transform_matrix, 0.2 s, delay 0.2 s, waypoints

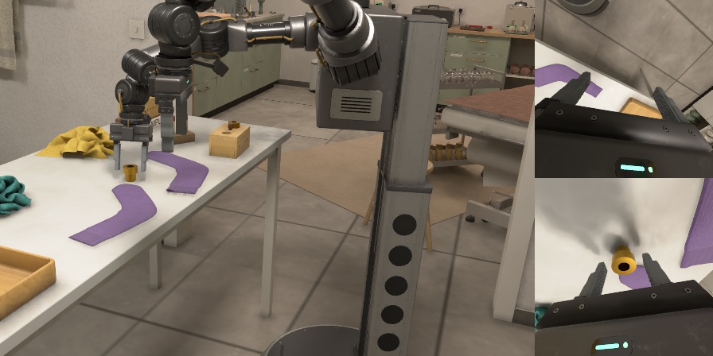R 642 -24 43, 0 21 -98, -100 -1 0, 63. L 408 467 284, 0 0 -100, 0 100 0, 110. Base. Camera 174 1539 601, 5 -94 -34, -100 -7 5
right matrix: 0.012 -1.000 0.001 0.642 -0.977 -0.011 0.212 -0.024 -0.212 -0.003 -0.977 0.043; gripper: 0.063
left matrix: -1.000 0.000 0.000 0.408 0.000 1.000 0.000 0.467 0.000 0.000 -1.000 0.284; gripper: 0.110
base: 0.000 0.000 0.000

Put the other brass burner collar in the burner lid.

right matrix: 0.012 -1.000 0.001 0.642 -0.977 -0.011 0.211 -0.024 -0.211 -0.003 -0.977 0.043; gripper: 0.029
left matrix: -1.000 0.000 0.000 0.408 0.000 1.000 0.000 0.466 0.000 0.000 -1.000 0.283
base: 0.000 0.000 0.001
